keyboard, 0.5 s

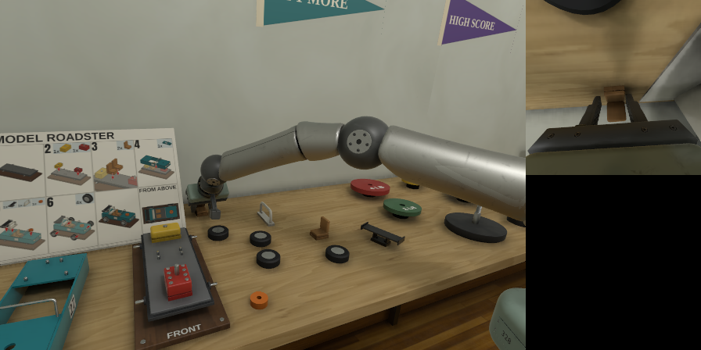R -176 387 853, -30 73 61, -90 0 -44, 44. Base. Camera 1250, 1 31 95, 100 -3 0

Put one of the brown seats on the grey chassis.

> x8
